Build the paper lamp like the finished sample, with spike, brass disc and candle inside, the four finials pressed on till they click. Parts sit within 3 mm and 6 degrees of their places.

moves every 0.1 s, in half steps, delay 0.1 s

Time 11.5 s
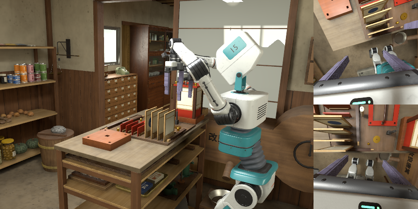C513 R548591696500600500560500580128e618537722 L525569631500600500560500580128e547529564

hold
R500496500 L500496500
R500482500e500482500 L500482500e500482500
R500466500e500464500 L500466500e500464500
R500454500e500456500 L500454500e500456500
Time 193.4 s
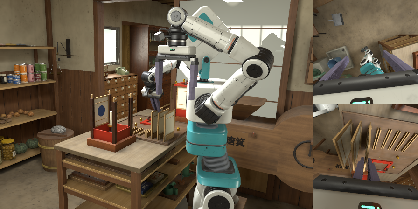C513 R504607675524586544412500548014e537528698 L516547487500600500422500562128e580514470

hold
R500500500500498500497
hold
hold
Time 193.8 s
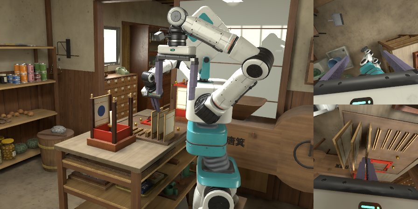C513 R504607675524586544412500547006e537528698 L516547487500600500422500562128e580514470

R500496500
R500480500500502500497
R500458500498500500500
R498434496498496500500
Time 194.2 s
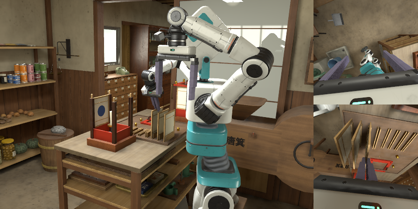C513 R504603675524587544412500548005e539527698 L516547487500600500422500562128e580514470

R497414492496490500506e525470491
R492398485492474501500e531466491
R485390475488458501500e531470491
R479394472486450501500e523474490
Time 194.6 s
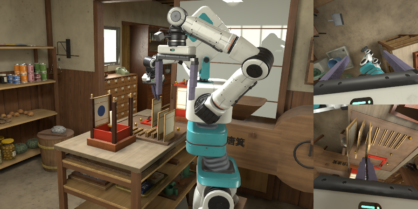C513 R502581672515590542405502530005e545521697 L516547487500600500422500562128e580514470

R473400473488446501500e515476486
R467404473492446501500e510472481
R459408474494446503500e509470475
R447408477494444505500e503470472
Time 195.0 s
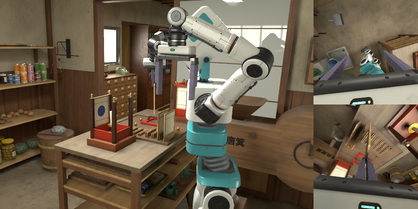C513 R495560666498593537401502490005e548515693 L516547487500600500422500562128e580514470

R436408480496444504500e493474469
R418410486501444506500e478478464
R404414490503446508500e469480457
R394418491507446507500e472474447
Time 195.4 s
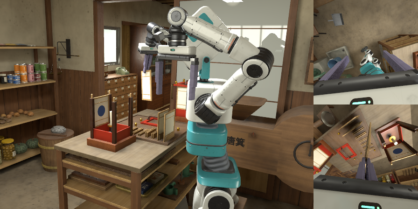C513 R478540662480593531413498450005e544509685 L516547487500600500422500562128e580515470

R391422493509446509500e468476443
R389434495509450511500e461488450
R391452497511454511500e455500456
R403484500511460509500e461510474
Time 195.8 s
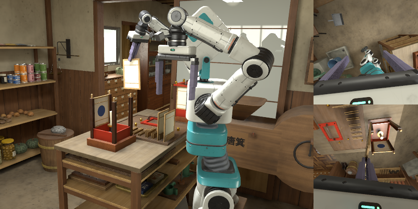C513 R455525661464589526438498422005e535506673 L516547487500600500422500562128e580514470

R422516500511468509500e472516497
R452540501507482505500e488520519
R480552502e499518530
R494548503500498502500
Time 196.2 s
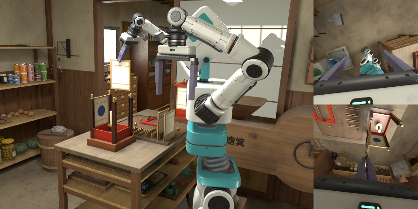C513 R444532661457587525451500413005e531510675 L516546487500600500422500562128e580514470

R500536500
R502518498
R500506500
hold
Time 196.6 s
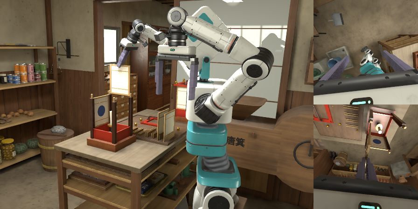C513 R444537661456586525451500413005e532511678 L516547487500600500422500562128e580514470

hold
hold
R500504500
R500508500
R500510500
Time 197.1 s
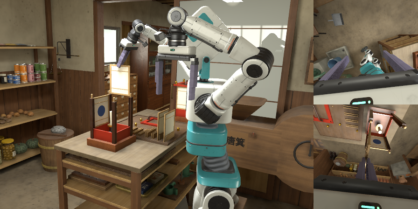C513 R444537661456586525451500413005e532512679 L516547487500600500422500562128e580514470

R500510500
R500510500
R500510500
hold
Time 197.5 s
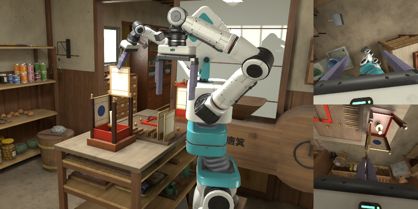C513 R444540661456586525451500413005e532513680 L516547487500600500422500562128e580514470

hold
hold
R500518500
R500538500
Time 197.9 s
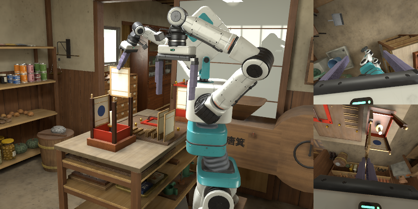C513 R444541661456586525451500413005e532513681 L516547487500600500422500562128e580514470

R500556500e504512520
R500566500
R500572500
R500574500
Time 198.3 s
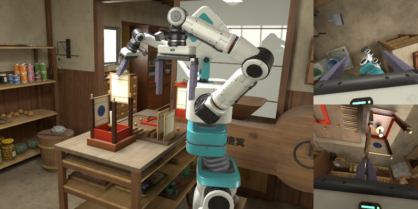C513 R444553661456586525451500413005e532517686 L516547487500600500422500562128e580514470

R500574500
R500572500e498518516
R502570500e497514512
R502566500
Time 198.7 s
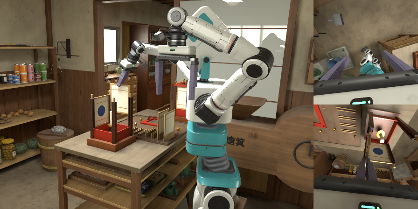C513 R444570661456586525451500413005e532522690 L516546487500600500422500562128e580514470

R500560500
R500548500
R500534500
R500524500
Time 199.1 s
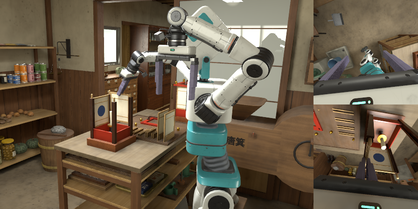C513 R444582661456586525451500413005e531526693 L516547487500600500422500562128e580514470

R500512500
hold
hold
R500502500500502498515
